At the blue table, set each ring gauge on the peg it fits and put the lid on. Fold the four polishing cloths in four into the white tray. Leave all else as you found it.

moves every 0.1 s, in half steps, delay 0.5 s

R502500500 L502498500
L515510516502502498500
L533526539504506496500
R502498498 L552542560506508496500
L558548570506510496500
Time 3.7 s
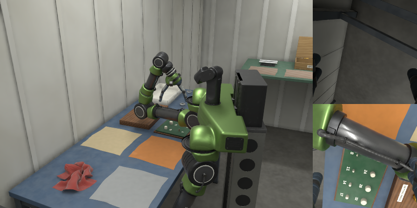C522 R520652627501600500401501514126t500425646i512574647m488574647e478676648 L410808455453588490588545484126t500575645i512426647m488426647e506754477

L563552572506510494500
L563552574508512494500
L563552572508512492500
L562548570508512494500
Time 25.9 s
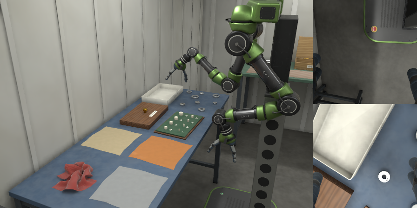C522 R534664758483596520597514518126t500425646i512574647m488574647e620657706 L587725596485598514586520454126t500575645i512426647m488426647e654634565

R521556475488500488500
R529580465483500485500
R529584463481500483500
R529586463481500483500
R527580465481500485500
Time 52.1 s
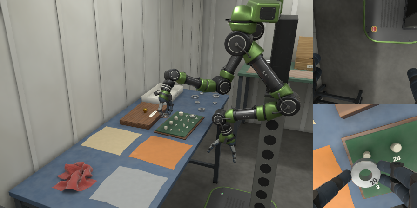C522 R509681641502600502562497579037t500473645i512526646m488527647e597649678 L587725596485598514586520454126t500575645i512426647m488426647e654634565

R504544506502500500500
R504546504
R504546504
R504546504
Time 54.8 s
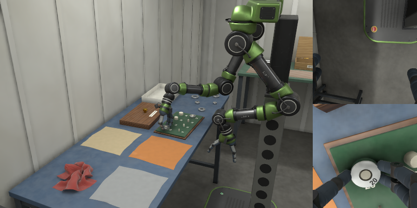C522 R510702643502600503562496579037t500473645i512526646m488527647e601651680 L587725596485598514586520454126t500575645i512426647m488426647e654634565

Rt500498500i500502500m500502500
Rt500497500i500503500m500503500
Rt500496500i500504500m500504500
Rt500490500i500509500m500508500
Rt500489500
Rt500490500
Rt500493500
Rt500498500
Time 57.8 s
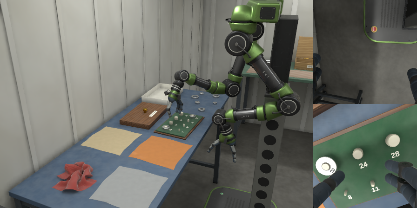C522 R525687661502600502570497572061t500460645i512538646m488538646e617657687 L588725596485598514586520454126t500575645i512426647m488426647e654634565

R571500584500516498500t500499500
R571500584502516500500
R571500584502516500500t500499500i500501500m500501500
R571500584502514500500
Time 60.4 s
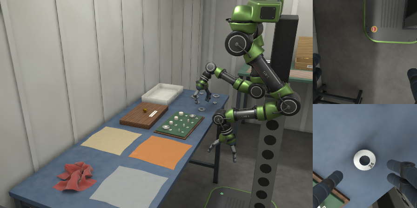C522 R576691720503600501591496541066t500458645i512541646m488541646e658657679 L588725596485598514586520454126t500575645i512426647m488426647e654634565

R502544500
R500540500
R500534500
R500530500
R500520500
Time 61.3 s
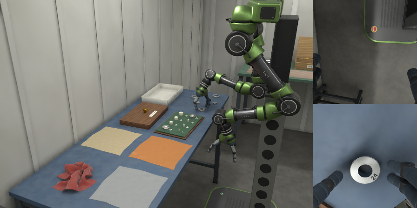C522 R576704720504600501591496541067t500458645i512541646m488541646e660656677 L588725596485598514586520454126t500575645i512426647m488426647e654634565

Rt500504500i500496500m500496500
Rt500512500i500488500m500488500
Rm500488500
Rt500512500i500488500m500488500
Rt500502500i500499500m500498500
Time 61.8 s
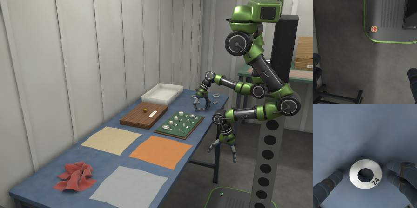C522 R576706720503600501591496541067t500458645i512541646m488541646e660656677 L588725596485598514586520454126t500575645i512426647m488426647e654634565

Rt500505499i500496500m500497499
R500502500t500510497i500493498m500493498
Rt500512497i500491498m500491498
Rt500513497i500490498m500490498
hold
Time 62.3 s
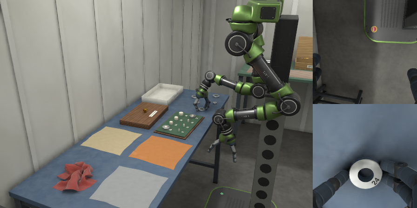C522 R576706720503600501591497541045t500468645i512530646m488530647e660656677 L588725596485598514586520454126t500575645i512426647m488426647e654634565

Ri500490498
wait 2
R500478500
R500454500
R498436498
R496432496
R490440488
R481446481
R471460469500496500500
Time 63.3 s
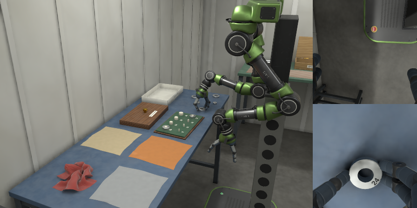C522 R576705720503600501591496541042t500470645i512529646m488529646e660656677 L588725596485598514586520454126t500575645i512426647m488426647e654634565

R458468457500490500500
R448480442500486500500
R438488432500486500500
R431496424498486500500
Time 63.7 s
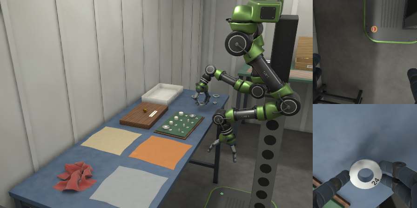C522 R575694719503600501591496541042t500470645i512529646m488529646e659657678 L588724596485598514586520454126t500575645i512426647m488426647e654634565

R427498422498486500500
R425498421498486502500
R425498421498486502500
R427498420498486502500
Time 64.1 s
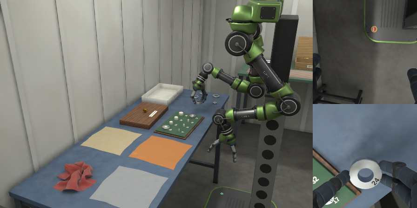C522 R568689711503600502589496546042t500470645i512529646m488529646e657658683 L588724596485598514586520454126t500575645i512426647m488426647e654634565

R427498420498486500500
R427498420500486500500
R427498420500486500500
R427498420500486502500
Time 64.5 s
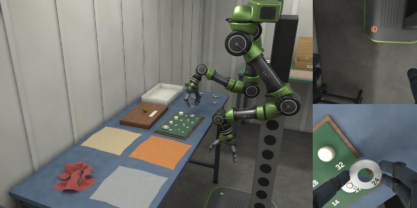C522 R555689698503600502585496553042t500470645i512529646m488529646e649659689 L588725596485598514586520454126t500575645i512426647m488426647e654634565

R427498420498486502500
R429498420498486502500
R429498422498486500500
R435502428498486500500
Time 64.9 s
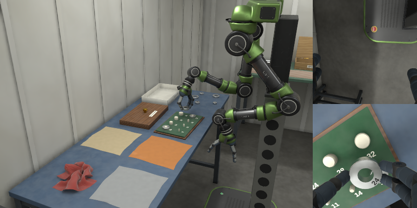C522 R542689684503600503580496560042t500470645i512529646m488529646e637660692 L588725596485598514586520454126t500575645i512426647m488426647e654634565

R444508438500488502500
R460518455500492502500
R475526471
R490536486
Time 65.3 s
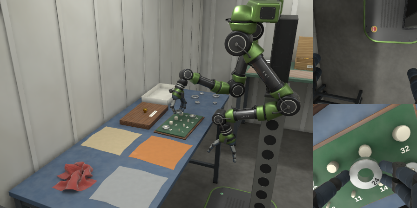C522 R529689671503600503575496566042t500470645i512529646m488529646e624658690 L587725596485598514586520454126t500575645i512426647m488426647e654634565

R498538496
R502528500
R502514502
hold
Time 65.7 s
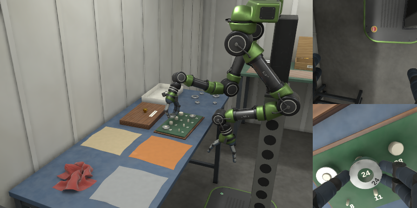C522 R519691660503600503570496571042t500470645i512529646m488529646e613656687 L587725596485598514586520454126t500575645i512426647m488426647e654634565

hold
hold
hold
hold
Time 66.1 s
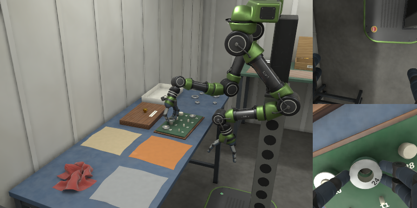C522 R518697659503600503570496571042t500470645i512529646m488529646e613656686 L587725596485598514586520454126t500575645i512426647m488426647e654634565

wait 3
R504502500498498500500
R504506500
R504510500
R502512500
R502512500
R502514500
R502514500
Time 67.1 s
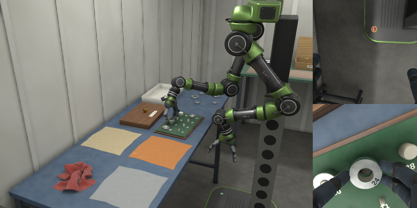C522 R518698659502600503570496571042t500470645i512529646m488529646e613656687 L587725596485598514586520454126t500575645i512426647m488426647e654634565

R502514500
hold
hold
hold
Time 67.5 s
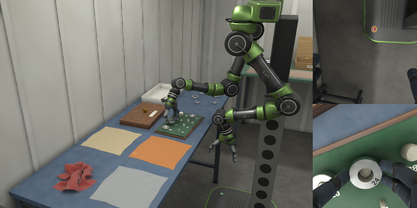C522 R519700659502600502569497572042t500470645i512529646m488529646e613656687 L587725596485598514586520454126t500575645i512426647m488426647e654634565

hold
Rt500506499i500495499m500495499
Rt500501500i500499500m500499500
R502500500t500499500i500502500m500502500
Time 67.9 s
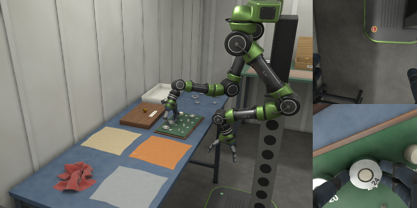C522 R519702659502600502569497572042t500470645i512529646m488529646e614656687 L587725596485598514586520454126t500575645i512426647m488426647e654634565

Rt500497500i500503500m500503500
Rt500496500i500504500m500504500
Rt500493500i500507500m500507500
Rt500492500
Rt500493500i500504500
Rt500494500
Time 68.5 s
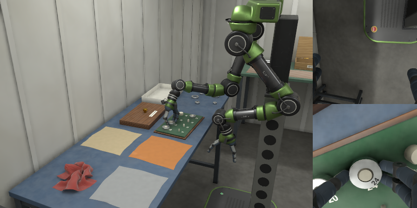C522 R519703659502600502569497572045t500469645i512531646m488530646e614656687 L587725596485598514586520454126t500575645i512426647m488426647e654634565

Rt500496500
Rt500498501
hold
Rt500500501
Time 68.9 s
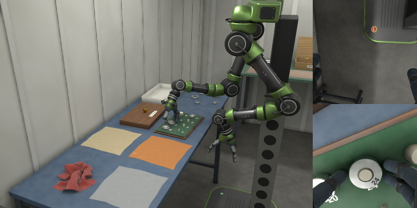C522 R519703659502600502569497572058t500462645i512537646m488537646e614656687 L588725596485598514586520454126t500575645i512426647m488426647e654634565

Rt500501500
Rt500501500
Rt500502500
R502488502
R502464502t500502500
R502444504t500502500
R504436506
R512442514500502500500
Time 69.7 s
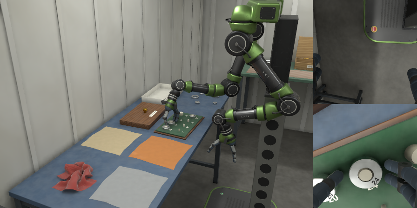C522 R519702659502600502569497572062t500458646i512538646m488537646e614656687 L587725596485598514586520454126t500575645i512426647m488426647e654634565

R521450527500506500500
R534464545500512498500t500499500i500501500m500501500
R546478562500520498500
R557488576500524498500
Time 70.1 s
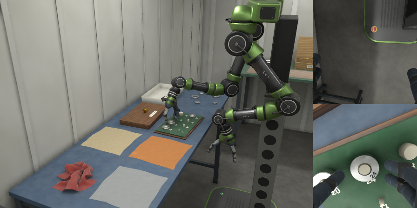C522 R519697660502600502569497572060t500460646i512538646m488538646e613656687 L587725596485598514586520454126t500575645i512426647m488426647e654634565

R565496584502526500500
R567498588502526500500i500501500m500501500
R567500590502524500500
R567500590500524500500t500499500i500501500m500502500
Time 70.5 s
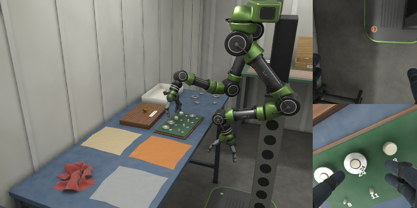C522 R523688665502600502573497569060t500461646i512538646m488538646e615656688 L587725596485598514586520454126t500575645i512426647m488426647e654634565

R565500590500524498500
R567500590500526498500i500501501
R565500590502526498500
R567500590502526500500t500499500i500501500
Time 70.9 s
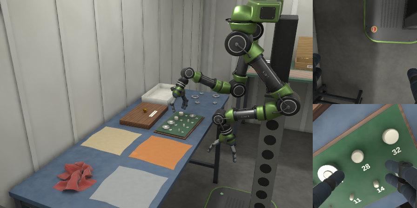C522 R533688679503600502582497557061t500460646i512538646m488538646e626659691 L588725596485598514586520454126t500575645i512426647m488426647e654634565

R565500590502526500500
R567500590502526500500t500499500i500501500
R565500590502526498500m500501500
R565500590502524498500t500499500i500501500
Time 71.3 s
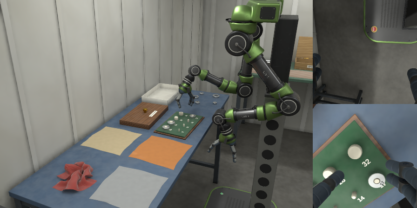C522 R545688694503600500590497544063t500459646i512540647m488540646e638660692 L588725596485598514586520454126t500575645i512426647m488426647e654634565

R565500590502524498500
R567500590502524500500t500499500i500501500m500501501
R565500590502526500500
R565500590502526498500t500499500i500501500m500501500
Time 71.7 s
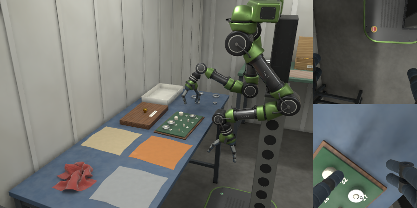C522 R557688710503600500596497529064t500459646i512540647m488540646e648659689 L588725596485598514586520454126t500575645i512426647m488426647e654634565

R565500590502526498500
R565500590502524498500t500499500i500501500m500501500
R565500592502524498500m500501500
R565500592502524498500t500499500i500501500m500501500
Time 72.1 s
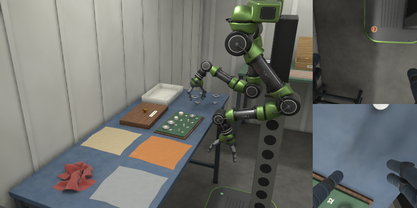C522 R568688725503600500599497515066t500458646i512541647m488541647e652659684 L588725596485598514586520454126t500575645i512426647m488426647e654634565

R565500592502526498500
R565500590502526498500t500499500i500501500m500501500
R565500590502526498500
R565500592502526498500t500499500i500501500m500501500
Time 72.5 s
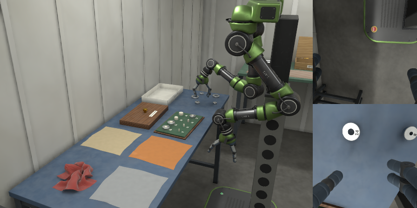C522 R580688740503600499600497500068t500457646i512542647m488542647e650658680 L588725596485598514586520454126t500575645i512426647m488426647e654634565

R565500592502526500500i500501500
R565498592500524500500t500499500m500501500
R565498590500524498500t500499500i500501500
R565498590502524498500t500499500i500501500m500501500
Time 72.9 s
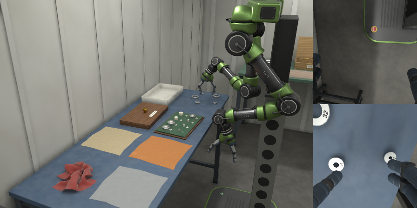C522 R591688756503600499599496484069t500456646i512542647m488543647e645659681 L588725596485598514586520454126t500575645i512426647m488426647e654634565

R565500588502526498500t500499500m500501500
R557508574502522498500i500501500
R542520553502516498500
R523526529
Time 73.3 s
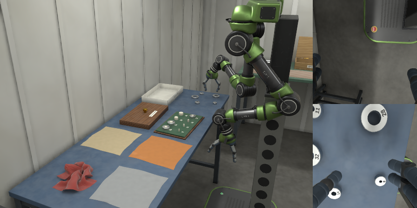C522 R603688772503600498595497469070t500456646i512543647m488543647e641660688 L588725596485598514586520454126t500575645i512426647m488426647e654634565

R510518512500504500500
hold
hold
hold
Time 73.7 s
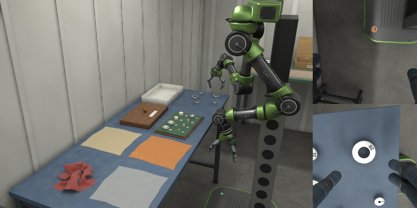C522 R614688786503600498590496456072t500455646i512544647m488544647e639659698 L588724596485598514586520454126t500575645i512426647m488426647e654634565

hold
hold
R498498496
hold
